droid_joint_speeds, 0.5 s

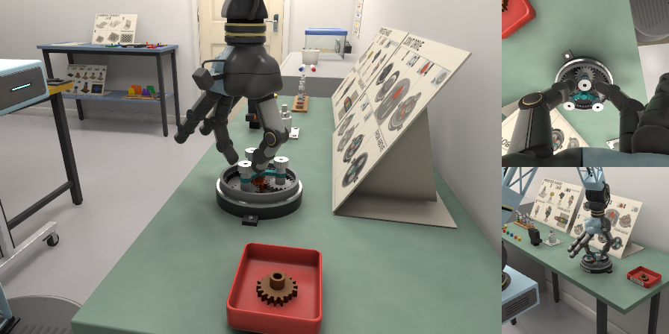R joints 11 30 18 118 -17 35 -127, 627 13 93, 0 0 -100, -82 57 0, 33, tips 0 -30 176, 30 125 157, 0 27 178, -30 125 157. Torso joints 472. Camera 681 -533 313, -7 91 -40, 100 8 1

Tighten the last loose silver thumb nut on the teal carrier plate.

[0.06, 0.02, 0.08, 0.00, -0.08, 0.00, -0.40, 0.78, 0.000, 0.000, 0.000, 0.000, 0.000, 0.000, 0.000, 0.000, 0.000, 0.000, 0.000, 0.000, 0.000]
